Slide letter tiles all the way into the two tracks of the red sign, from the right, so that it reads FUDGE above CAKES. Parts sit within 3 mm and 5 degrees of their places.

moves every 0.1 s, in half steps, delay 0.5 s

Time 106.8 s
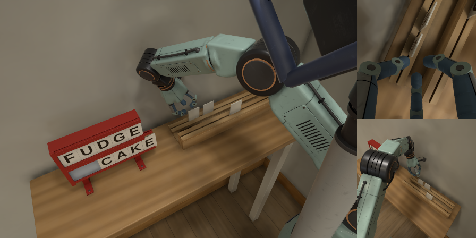C547 R502665415540589522546501411024t500480646i518510646m483510646e542579353

R505518505
R509536509
R513548510
R515550510t500505500i497498500m504498500
R515546508
R513540508t500505500i496498500m504498500
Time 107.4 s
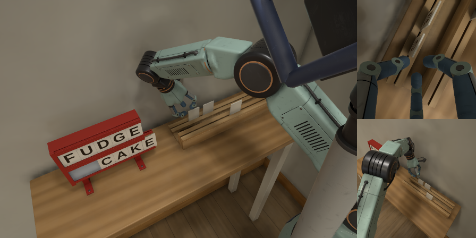C547 R502666415540589522547500411024t500480646i518510646m483510646e542580354

R509526507t500505500i496498500m504498500
R505514507t500505500i496498500m504498500
R502506502t500505500i496498500m504497500
Rt500505500i496498500m504497500
Rt500499500i496498500m504497500
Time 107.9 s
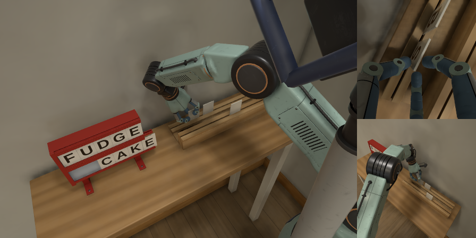C547 R505679417540589521547500411017t500484646i515508646m486508646e542584357

Ri496497500m500500499
Rt500499499i495497499m499500499
Ri495497500
R500498500t500505498i496497498m506496498
R500484500t500511495i490493493m513492493
